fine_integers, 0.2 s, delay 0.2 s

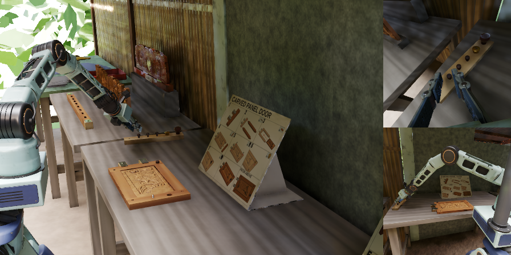R 430 721 72, 46 62 -64, 80 -59 0, 26. Base. Camera 255 -1573 686, 18 95 -26, 98 -20 -5
43027,72131,7166,-22710,-11429,-10609,2600,0,0,0

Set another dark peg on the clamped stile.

44226,73267,5530,-22704,-11435,-10618,2600,6,-9,0
